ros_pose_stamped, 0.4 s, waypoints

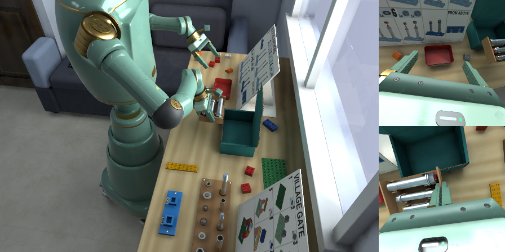R 406 -113 122, 42 -1 -91, -5 -100 -1, 3. L 376 241 176, 67 -25 -70, -35 -94 0, 110. Base. Camera 416 -1011 980, -8 70 -71, 99 12 0
right_pose: {position: {x: 0.4059, y: -0.1132, z: 0.1221}, orientation: {x: -0.977, y: 0.024, z: -0.213, w: 0.001}}
right_gripper: {position: 0.0031}
left_pose: {position: {x: 0.3763, y: 0.2410, z: 0.1760}, orientation: {x: 0.906, y: -0.166, z: 0.384, w: 0.068}}
left_gripper: {position: 0.1100}
base: {forward: 0.0000, left: 0.0000, turn_left: 0.000}

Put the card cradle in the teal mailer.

right_pose: {position: {x: 0.5129, y: -0.1628, z: 0.1101}, orientation: {x: -0.976, y: 0.027, z: -0.216, w: 0.013}}
right_gripper: {position: 0.0000}
left_pose: {position: {x: 0.3761, y: 0.2411, z: 0.1760}, orientation: {x: 0.906, y: -0.166, z: 0.384, w: 0.068}}
base: {forward: 0.0001, left: 0.0001, turn_left: 0.000}
